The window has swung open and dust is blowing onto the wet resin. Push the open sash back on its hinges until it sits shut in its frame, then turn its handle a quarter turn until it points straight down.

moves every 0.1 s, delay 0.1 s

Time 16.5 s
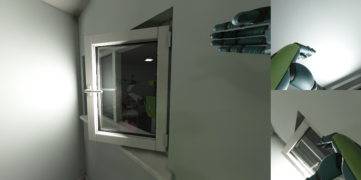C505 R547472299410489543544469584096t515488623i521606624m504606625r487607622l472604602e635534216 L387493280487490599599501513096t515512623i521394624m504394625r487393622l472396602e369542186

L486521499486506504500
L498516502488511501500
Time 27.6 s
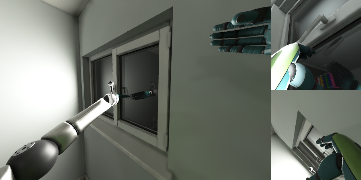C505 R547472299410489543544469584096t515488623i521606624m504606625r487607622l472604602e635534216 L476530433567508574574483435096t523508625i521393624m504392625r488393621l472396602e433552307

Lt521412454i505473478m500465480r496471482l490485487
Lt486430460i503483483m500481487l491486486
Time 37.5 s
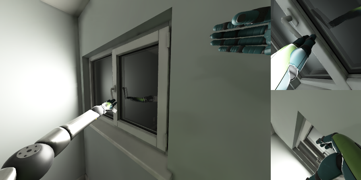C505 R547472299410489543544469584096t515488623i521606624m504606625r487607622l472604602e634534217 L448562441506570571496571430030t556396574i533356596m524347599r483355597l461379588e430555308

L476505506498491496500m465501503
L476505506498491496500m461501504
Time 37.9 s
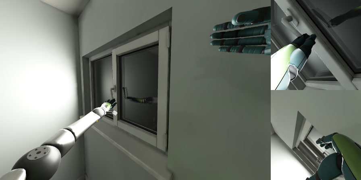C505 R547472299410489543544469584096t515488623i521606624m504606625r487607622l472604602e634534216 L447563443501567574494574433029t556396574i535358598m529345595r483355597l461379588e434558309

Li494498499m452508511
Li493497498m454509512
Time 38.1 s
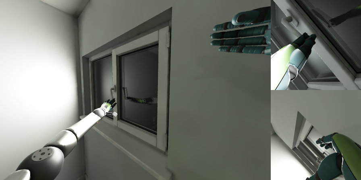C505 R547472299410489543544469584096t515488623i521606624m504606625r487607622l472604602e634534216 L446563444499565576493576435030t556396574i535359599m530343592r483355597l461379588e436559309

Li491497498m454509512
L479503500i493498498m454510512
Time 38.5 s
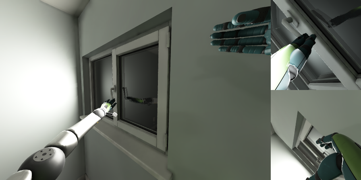C505 R547472299410489543544469584096t515488623i521606624m504606625r487607622l472604602e634534216 L446563445498564577492577436029t556396574i534359599m530345595r483355597l461379588e436559309

L478504500i492496496m454510513
L476505500i491496496m454511513
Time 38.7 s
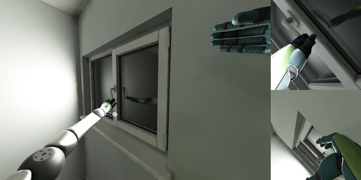C505 R547472299410489543544469584096t515488623i521606624m504606625r487607622l472604602e634534217 L445563445498564577492577436029t556396574i534359599m529346595r483355597l461379588e436559309

L474506500494492491500i490496495
L473506501i489496495m454513515
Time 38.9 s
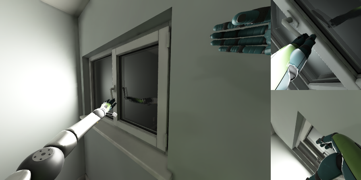C505 R547472299410489543544469584096t515488623i521606624m504606625r487607622l472604602e634534216 L445563445498564577492577436029t556396574i533359599m530345594r483355597l461379588e435559309

L472507500493490491500i488495495m454512515
L471507500492487490500i487496496m455514517
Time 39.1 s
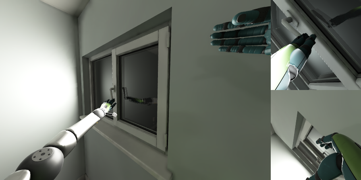C505 R547472299410489543544469584096t515488623i521606624m504606625r487607622l472604602e634534216 L445563445498564577492577436029t556396574i533359598m529345594r483355597l461379588e435559309

L471507499492485490500i486496495
L470507498492484489500i486496495m455517520l500501501
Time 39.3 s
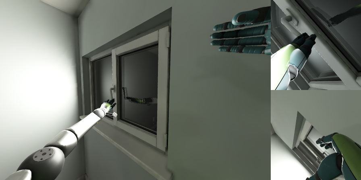C505 R547472299410489543544469584096t515488623i521606624m504606625r487607622l472604602e634534216 L444564445495565576493575435031t556396574i533357597m530344592r483355597l461379588e436559309

L468507497492484489500i485496495l499498497
L466507497i484497495m455520523
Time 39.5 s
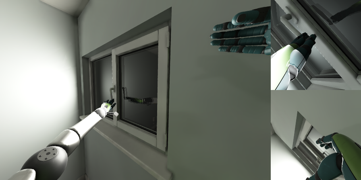C505 R547472299410489543544469584096t515488623i521606624m504606625r487607622l472604602e634534216 L444564444492567574497574433031t556396574i533357597m530343592r483355597l461380588e438558309

L466508498495488489500i484496494m455520523
L466508498i483496494m455522525
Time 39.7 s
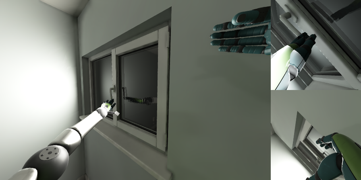C505 R547472299410489543544469584096t515488623i521606624m504606625r487607622l472604602e633534216 L443564444489568572498573431032t556396574i532356597m530343591r483355597l461380589e438557309

Li482498496
Li481498496m455525528
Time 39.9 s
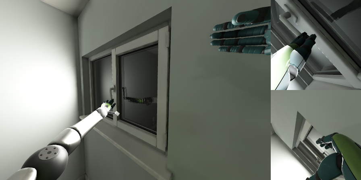C505 R547472299410489543544469584096t515488623i521606624m504606625r487607622l472604602e633534216 L443564444488569572498572431032t556396574i532356596m530342590r483355597l460379588e437557309

Li480498496m455525528l500498497
L466507500i480499496m455529530
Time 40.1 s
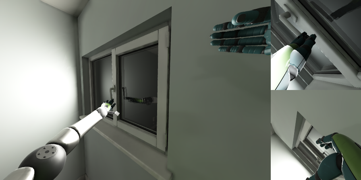C505 R547472299410489543544469584096t515488623i521606624m504606625r487607622l472604602e633534216 L443564443488569571498572430032t556396574i532356596m530342590r483355597l460379588e437556308

L465507500i479499496
L463508500
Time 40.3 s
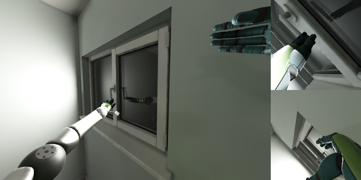C505 R547472299410489543544469584096t515488623i521606624m504606625r487607622l472604602e633534216 L443564443488569571498571430032t556396574i532356596m530342590r483355597l461379588e437556308

L462508500i478498495m455530529
L461508500498488487500m455531530
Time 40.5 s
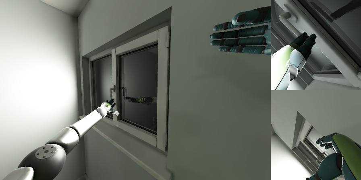C505 R547472299410489543544469584096t515488623i521606624m504606625r487607622l472604602e633534216 L443564443488569571497572430031t556396574i532358597m530343591r483355597l461380588e436556308

L460508500i477498495m455532530
L459509500i476497494m454531529
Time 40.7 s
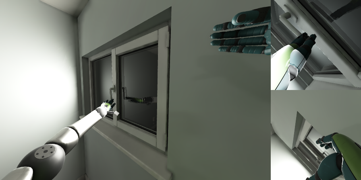C505 R547472299410489543544469584096t515488623i521606624m504606625r487607622l472604602e633534216 L443564443488569571497572430030t556396574i532359598m530343592r483355597l461380588e436556308

hold
Lm454532529
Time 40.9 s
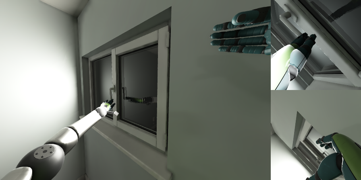C505 R547472299410489543544469584096t515488623i521606624m504606625r487607622l472604602e633534216 L442564443488569571497572430030t556396574i532359599m530344593r483355597l461380588e435556308

Lm454531529
Lm453531528
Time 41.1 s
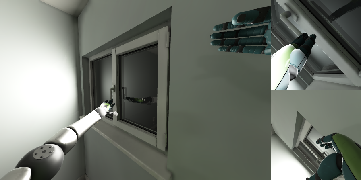C505 R547472299410489543544469584096t515488623i521606624m504606625r487607622l472604602e633534216 L442564443488569572496572430030t556396574i532359599m530344593r483355597l461380588e435556308

L463507500i477496492m453532529
L461507500498487486500i478496492m453531528
L459507500i478495492
L458507500m452531528
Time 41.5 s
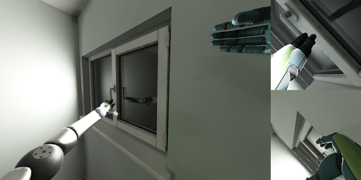C505 R547472299410489543544469584096t515488623i521606624m504606625r487607622l472604602e633534216 L441564443488569572496572431030t556396574i532360599m530344593r483355597l461379588e435556308

L457506500498486486500i479495491m452531529
L461505500i494495495
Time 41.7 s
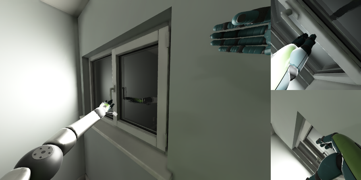C505 R547472299410489543544469584096t515488623i521606624m504606625r487607622l472604602e634534216 L440565444488569572496572431029t556396574i531360600m530345594r483355597l461379588e434557308

L460505499i501495496m451530527
Li503494495m451531527
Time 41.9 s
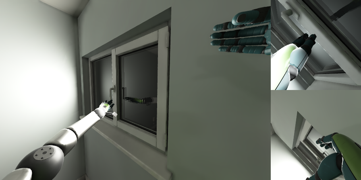C505 R547472299410489543544469584096t515488623i521606624m504606625r487607622l472604602e633534216 L440565444488568573496573431028t556396574i531362602m530345595r483355597l461379588e435557309

Li500497497m450531527
Li498500500m450529526
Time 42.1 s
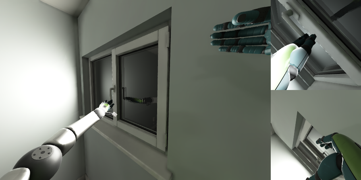C505 R547472299410489543544469584096t515488623i521606624m504606625r487607622l472604602e633534216 L439564444488567573496573432028t556396574i535360601m530346596r483355597l461379588e434557308

Li502497496m450529526
L495503502500500500500m450528524
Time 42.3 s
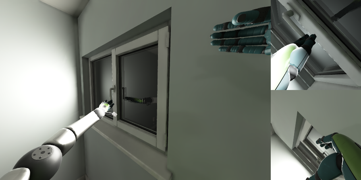C505 R547472299410489543544469584096t515488623i521606624m504606625r487607622l472604602e633534216 L439564444488567573496573432027t556396574i535362603m530347598r483355597l461379588e434557309

Li498494494m451530525
Lm456524517
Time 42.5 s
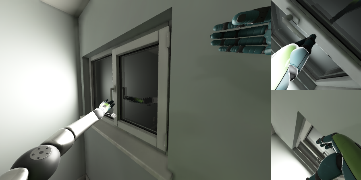C505 R547472299410489543544469584096t515488623i521606624m504606625r487607622l472604602e635534216 L442563444488563577485575436023t556396574i537360600m520357612r483355597l461379588e434557308

L489507500i496498498m461517509
R498500503 Li496498498m462512505
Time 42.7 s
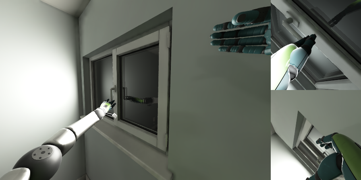C505 R547472299410489543544469584096t515488623i521606624m504606625r487607622l472604602e634534217 L443563444489563577487576436021t556396574i533357598m518364617r483355597l461379588e434557309

R496500502 L486505498495493494500m467502498
L505499493i498501502m504476482l500501501
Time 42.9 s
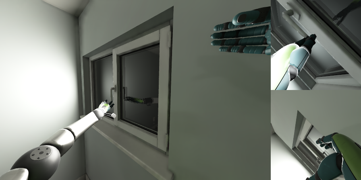C505 R547472299411489543544469584096t515488623i521606624m504606625r487607622l472604602e635534216 L439565444488565575491575434014t556396574i532358599m488376625r483355597l461379588e434557308

R502500499 L506499486i497499498m514474482l499498497
L501501477i498499499m514480486
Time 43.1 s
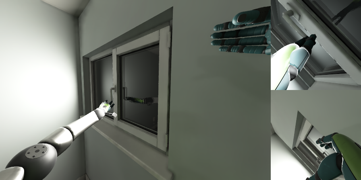C505 R547472299411489543544469584096t515488623i521606624m504606625r487607622l472604602e634534216 L440565443488567573494573432018t556396574i530357598m486370620r483355597l461380588e431555307

R498500500 L501502470500499499500m508489490
L503502462m507494493e454483479
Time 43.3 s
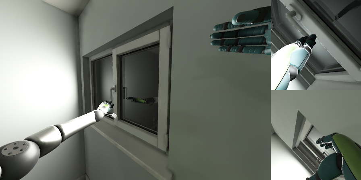C505 R547472299410489543544469584096t515488623i521606624m504606625r487607622l472604602e635534216 L441565436488567573495573432028t556396574i528356597m498352608r483355597l460380588e422551304

L502502456i499499499m505496495
L498503452
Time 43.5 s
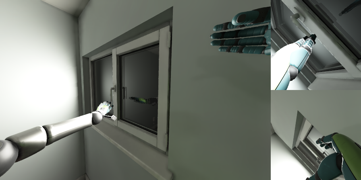C505 R547472299410489543544469584096t515488623i521606624m504606625r487607622l472604602e634534216 L441565428488567574496574433029t555396574i528356597m502348604r483355597l460379588e412547300

L497504452l500498497
L497506456
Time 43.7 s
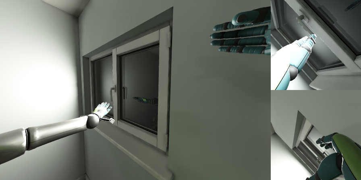C505 R547472299410489543544469584096t515488623i521606624m504606625r487607622l472604602e635534216 L441565417488566574496574433030t555396574i527355596m504347602r483355597l460379588e402545295

L497505462
L498505472
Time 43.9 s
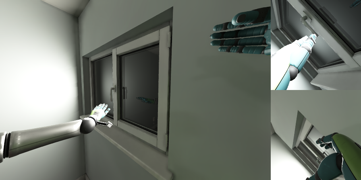C505 R547472299410489543544469584096t515488623i521606624m504606625r487607622l472604602e635534216 L440566408488566574496574433030t555396574i527355595m504347602r483355597l461380588e394544289

L499504482
L500503492
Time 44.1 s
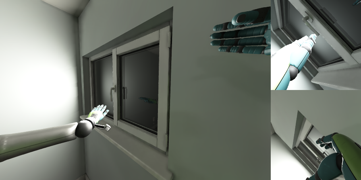C505 R547472299410489543544469584096t515488623i521606624m504606625r487607622l472604602e635534216 L440567402488567574496574433030t555396574i527355595m504347602r483355597l461380588e390544286

hold
hold
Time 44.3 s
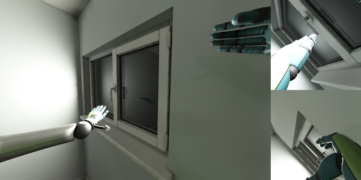C505 R547472299410489543544469584096t515488623i521606624m504606625r487607622l472604602e635534216 L440567401488567573496574432030t555396574i527355595m504347602r483355597l461380588e389544284

hold
hold
